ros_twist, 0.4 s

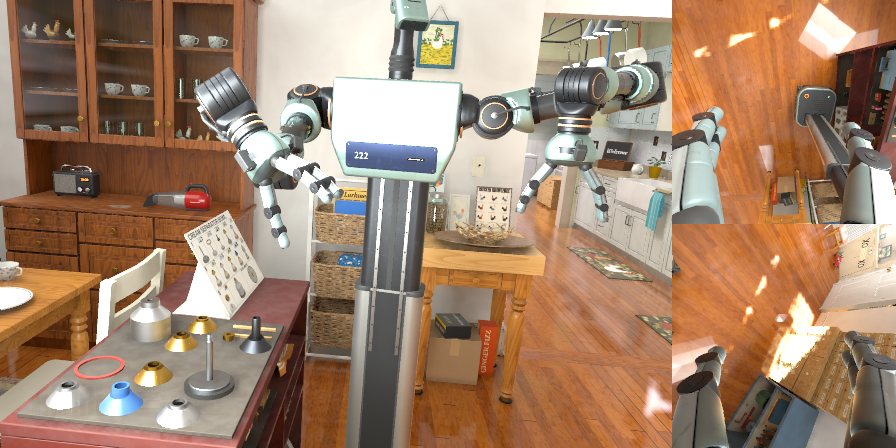R 692 -48 505, 17 66 -74, 45 61 65, 126, tips 0 -75 146, 12 74 147, -12 74 147. L 359 375 500, 0 0 -100, 0 -100 0, 126, tips 0 75 145, 12 -74 147, -12 -74 147. Base. Camera 1445 175 667, -95 -22 -21, -24 97 5

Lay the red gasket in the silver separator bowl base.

right_twist: {linear: {x: -0.064, y: -0.310, z: -0.278}, angular: {x: -0.11, y: 0.46, z: -0.81}}
right_gripper: {position: 0.126}
right_thumb: {thumb_x: 0.000, thumb_y: 0.000, thumb_z: 0.000}
right_index: {index_x: 0.000, index_y: 0.000, index_z: 0.000}
right_middle: {middle_x: 0.000, middle_y: 0.000, middle_z: 0.000}
left_twist: {linear: {x: 0.001, y: -0.001, z: 0.000}, angular: {x: 0.00, y: 0.00, z: 0.00}}
left_gripper: {position: 0.126}
left_thumb: {thumb_x: 0.000, thumb_y: 0.000, thumb_z: 0.000}
left_index: {index_x: 0.000, index_y: 0.000, index_z: 0.000}
left_middle: {middle_x: 0.000, middle_y: 0.000, middle_z: 0.000}
cmd_vel: {linear: {x: 0.000, y: 0.000}, angular: {z: 0.000}}
